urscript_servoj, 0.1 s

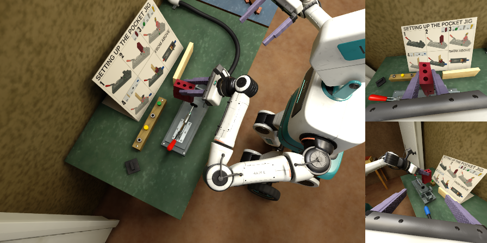R joints 50 48 2 131 -79 90 18, 387 -144 1120, 43 77 -48, 81 -56 -17, 128. L joints 91 36 -73 123 -134 100 80, 544 129 1024, 80 5 -60, 6 -100 0, 36. Torso joints 270. Base. Camera 360 568 2015, 13 -29 -95, -91 -40 0
servoj([0.8802, 0.8387, 0.0328, 2.2892, -1.3766, 1.5691, 0.3210]) # right
rq_move(0) # right
servoj([1.5859, 0.6218, -1.2815, 2.1525, -2.3436, 1.7512, 1.3972]) # left
rq_move(183) # left
set_torso([0.270])
set_base([0.000, 0.000, 0.0000])

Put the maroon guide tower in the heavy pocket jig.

servoj([0.8737, 0.8389, 0.0362, 2.2920, -1.3776, 1.5678, 0.3192]) # right
servoj([1.6122, 0.5540, -1.2981, 2.2145, -2.3134, 1.7804, 1.4649]) # left
rq_move(203) # left
set_torso([0.271])
